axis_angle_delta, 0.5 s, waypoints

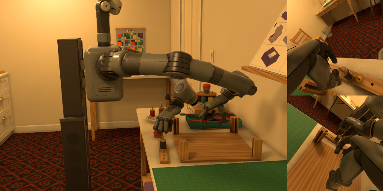R 512 -246 139, 0 0 -100, -98 18 0, 29, tips 17 15 108, 27 78 109, 6 43 75, -13 40 66. L 298 -202 91, -8 -6 -99, 76 64 -10, 7, tips 17 -30 108, 25 -62 109, 6 -44 75, -13 -40 66. Base. Camera 72 -1464 560, 11 97 -22, 99 -12 -2

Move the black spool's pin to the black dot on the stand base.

right position: 0.0 -0.1 0.0; gripper: 2.9; thumb: 0.0 -0.1 0.0; index: 0.0 0.0 0.0; middle: 0.0 0.0 0.0; ring: 0.0 0.0 -0.1
left position: -0.3 -0.2 -2.8; rotation: -0.59 -0.80 0.00 0.1; gripper: 0.7; thumb: 0.0 0.0 0.0; index: 0.0 0.0 0.0; middle: 0.0 0.0 -0.1; ring: 0.0 0.0 0.0
base: 0.0 0.0 0.0
